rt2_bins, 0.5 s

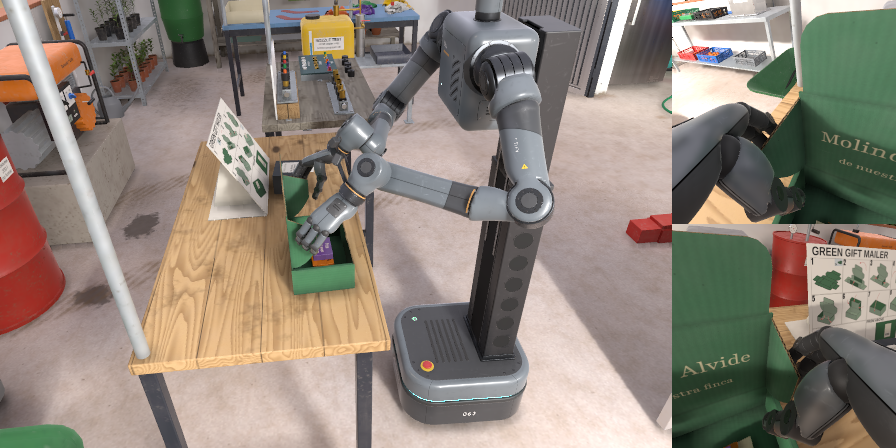R 529 76 971, 25 38 -89, 79 -61 -3, 44, tips 17 18 124, 27 83 124, 6 75 125, -15 76 121. L 516 298 971, 32 -32 -89, -66 -75 3, 44, tips 16 -18 124, 27 -83 123, 6 -74 124, -15 -75 121. Base. Camera 495 1281 1655, -3 -83 -55, -100 6 -3

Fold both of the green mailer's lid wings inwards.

0 128 99 129 110 142 188 96 128 126 128 128 128 129 128 130 128 128 131 128 123 157 129 143 146 68 91 128 130 128 128 127 129 128 124 128 128 126 128 128 128 128
